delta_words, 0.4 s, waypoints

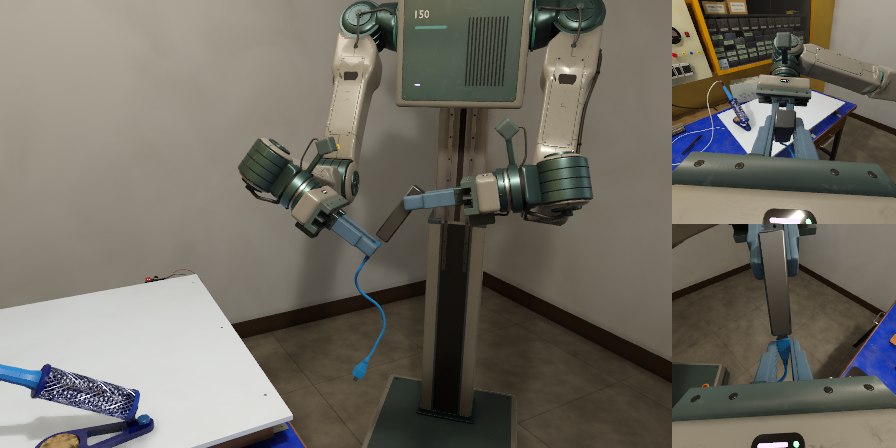R 50 276 778, 78 55 -29, -25 -14 -96, 15. L 114 204 772, -96 19 23, 26 15 96, 22. Camera 524, 0 29 96, 100 1 0

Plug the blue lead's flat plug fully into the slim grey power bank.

R right 6 up 8 tipaway 0 close 15 L right 0 tipaway 0 close 22
